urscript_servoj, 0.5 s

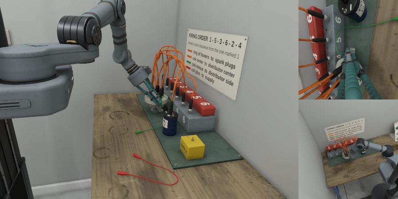R joints -28 -35 65 98 115 -47 17, 547 346 109, 60 -21 -77, -66 -68 -33, 14. Torso joints 943. Base. Camera 237 -613 515, 24 90 -37, 97 -25 3
servoj([-0.4859, -0.6172, 1.1359, 1.7147, 2.0054, -0.8236, 0.2999])
rq_move(227)
set_torso([0.943])
set_base([0.000, 0.000, 0.0000])

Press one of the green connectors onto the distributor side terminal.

servoj([-0.4828, -0.6156, 1.1592, 1.6993, 1.9918, -0.8197, 0.3101])
rq_move(240)
set_base([0.000, 0.000, -0.0001])
